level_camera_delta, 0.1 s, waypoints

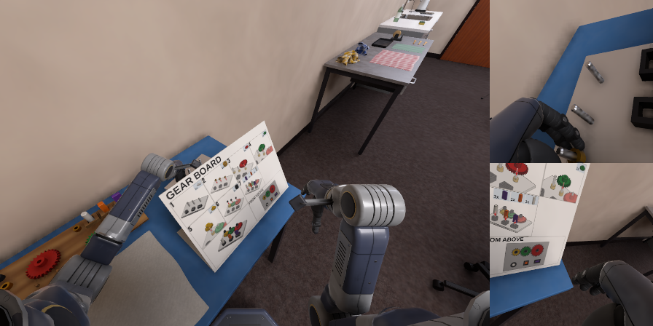R 183 467 272, 0 100 0, 0 0 100, 96, tips 15 -12 123, 21 106 124, 4 106 125, -13 107 122, -28 104 102. L -259 602 479, 0 100 0, 20 0 -98, 11, tips 15 -33 124, 24 -58 125, 6 -60 125, -10 -43 56, -22 -42 51. Base. Head 0 46. Camera 1477, 0 72 70, 100 0 0

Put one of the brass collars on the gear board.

R500500500500500500500 L500506500501499500489t502487496i498507498m500507497r500500500l500500500 B500500500 E503499
